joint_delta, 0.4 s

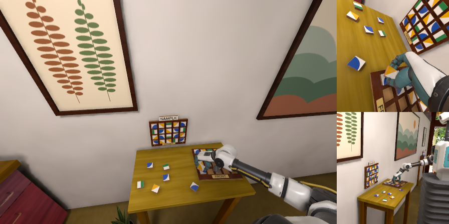R joints -22 64 109 67 -40 -13, 372 -418 63, 0 0 -100, 89 45 0, 33, tips 15 23 124, 23 71 125, 7 71 125, -10 43 56, -22 42 51. Torso joints 454. Base. Camera 71 -45 730, 78 -37 -51, -43 -90 0

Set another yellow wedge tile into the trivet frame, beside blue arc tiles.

R547541396778423126485t501513497i499493499m500492498r500500500l500500500 B500500500
